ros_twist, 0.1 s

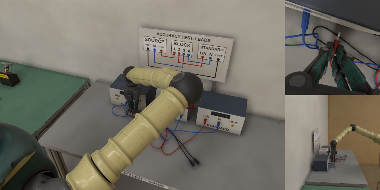R 766 -94 70, -1 0 -100, 5 -100 0, 11. Base. Camera -144 -604 975, 71 35 -61, 42 -91 -4

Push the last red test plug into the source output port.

twist: {linear: {x: 0.042, y: 0.005, z: -0.007}, angular: {x: 0.00, y: 0.00, z: 0.00}}
gripper: {position: 0.000}
cmd_vel: {linear: {x: 0.000, y: 0.000}, angular: {z: 0.00}}
